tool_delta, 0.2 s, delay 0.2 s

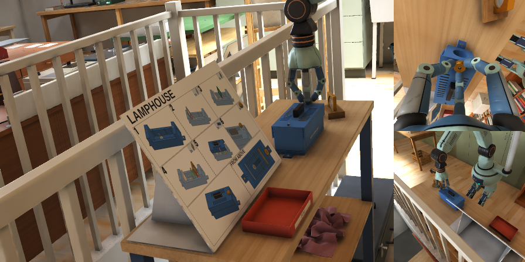R 255 426 1395, 1 100 0, 76 -1 -65, 20, tips 0 -17 146, 17 9 146, -15 9 146. Base. Camera 521, -4 33 94, 99 13 0

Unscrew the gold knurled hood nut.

R501501498500500513499t500498500i501500500m499501500
